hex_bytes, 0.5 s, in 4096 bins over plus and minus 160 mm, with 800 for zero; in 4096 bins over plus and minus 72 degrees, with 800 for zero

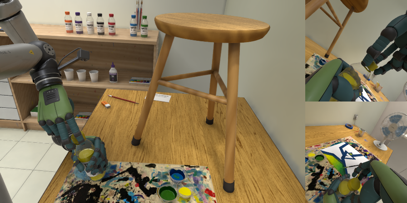R -179 351 441, 25 97 5, 31 -3 -95, 39, tips 9 20 123, 26 73 125, 2 75 125, -10 42 57, -22 41 53. L -149 417 406, 19 3 -98, -94 30 -17, 4, tips 16 -31 122, 20 -55 124, 5 -44 121, -12 -51 120, -28 -65 109. Camera 526, 2 48 88, 100 -4 0

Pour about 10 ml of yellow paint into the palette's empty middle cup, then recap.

8038076F080080080081282B7DD8067F08038028238048078017F084C80A7E78347FB8017FF800800800FFF800800800800800800800800800800800800800800800
